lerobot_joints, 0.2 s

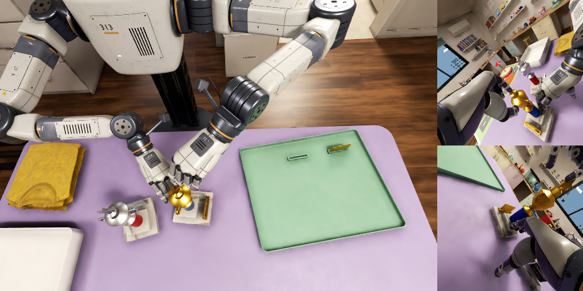R joints 78 18 -97 111 -153 64 -115, 504 96 40, 27 4 -96, 72 65 23, 96, tips 15 -12 123, 21 106 124, 4 107 125, -13 107 122, -28 104 102. L joints 107 69 -100 115 101 -36 -4, 540 187 219, 23 -25 -94, -63 70 -34, 21, tips 15 -22 124, 16 -74 126, 7 -44 74, -10 -40 66, -21 -39 60. Torso joints 590. Base. Camera 702 288 700, -44 -5 -89, 0 100 -6
{"right_j1.pos": 78.0, "right_j2.pos": 17.8, "right_j3.pos": -96.6, "right_j4.pos": 110.9, "right_j5.pos": -153.3, "right_j6.pos": 64.5, "right_j7.pos": -115.4, "right_grip.pos": 100, "right_thumb_x.pos": 15.0, "right_thumb_y.pos": -12.1, "right_thumb_z.pos": 123.1, "right_index_x.pos": 21.1, "right_index_y.pos": 105.6, "right_index_z.pos": 124.2, "right_middle_x.pos": 4.0, "right_middle_y.pos": 106.9, "right_middle_z.pos": 125.3, "right_ring_x.pos": -12.5, "right_ring_y.pos": 106.7, "right_ring_z.pos": 121.6, "right_little_x.pos": -28.1, "right_little_y.pos": 104.4, "right_little_z.pos": 102.2, "left_j1.pos": 106.8, "left_j2.pos": 68.8, "left_j3.pos": -100.0, "left_j4.pos": 114.9, "left_j5.pos": 101.3, "left_j6.pos": -35.8, "left_j7.pos": -4.1, "left_grip.pos": 22, "left_thumb_x.pos": 14.7, "left_thumb_y.pos": -22.5, "left_thumb_z.pos": 124.0, "left_index_x.pos": 15.6, "left_index_y.pos": -73.6, "left_index_z.pos": 125.9, "left_middle_x.pos": 6.6, "left_middle_y.pos": -43.9, "left_middle_z.pos": 74.3, "left_ring_x.pos": -9.7, "left_ring_y.pos": -39.9, "left_ring_z.pos": 65.9, "left_little_x.pos": -21.5, "left_little_y.pos": -38.9, "left_little_z.pos": 59.7, "t1.pos": 589.8, "forward.pos": 0.0, "left.pos": 0.0, "turn_left.pos": 0.0}

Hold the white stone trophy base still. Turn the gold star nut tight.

{"right_j1.pos": 78.1, "right_j2.pos": 17.4, "right_j3.pos": -96.8, "right_j4.pos": 109.8, "right_j5.pos": -151.5, "right_j6.pos": 64.3, "right_j7.pos": -116.2, "right_grip.pos": 100, "right_thumb_x.pos": 14.9, "right_thumb_y.pos": -12.0, "right_thumb_z.pos": 123.1, "right_index_x.pos": 21.8, "right_index_y.pos": 104.7, "right_index_z.pos": 124.8, "right_middle_x.pos": 5.0, "right_middle_y.pos": 103.9, "right_middle_z.pos": 126.4, "right_ring_x.pos": -12.6, "right_ring_y.pos": 106.7, "right_ring_z.pos": 121.6, "right_little_x.pos": -28.1, "right_little_y.pos": 104.3, "right_little_z.pos": 102.2, "left_j1.pos": 105.2, "left_j2.pos": 67.0, "left_j3.pos": -98.8, "left_j4.pos": 110.0, "left_j5.pos": 105.1, "left_j6.pos": -36.4, "left_j7.pos": -9.2, "left_grip.pos": 20, "left_thumb_x.pos": 14.7, "left_thumb_y.pos": -22.6, "left_thumb_z.pos": 124.0, "left_index_x.pos": 15.6, "left_index_y.pos": -68.6, "left_index_z.pos": 124.9, "left_middle_x.pos": 6.6, "left_middle_y.pos": -44.0, "left_middle_z.pos": 73.7, "left_ring_x.pos": -9.7, "left_ring_y.pos": -39.9, "left_ring_z.pos": 65.5, "left_little_x.pos": -21.3, "left_little_y.pos": -38.9, "left_little_z.pos": 59.7, "t1.pos": 589.5, "forward.pos": 0.0, "left.pos": 0.1, "turn_left.pos": 0.0}
